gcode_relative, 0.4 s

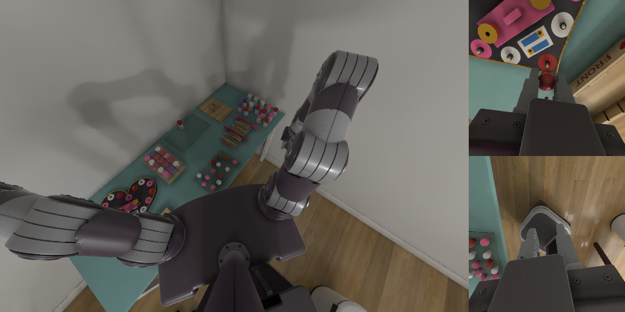R 297 -386 204, 0 0 -100, -65 -76 0, 28. L 204 445 77, 0 0 -100, -45 -89 0, 25. Base. Head -17 63. Camera 2 -18 880, 43 -13 -89, -30 -95 0

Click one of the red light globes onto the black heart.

T2 G91 G1 X0.4 Y-1.1 Z-3.5 A0.0 B0.0 C0.0 S0.5
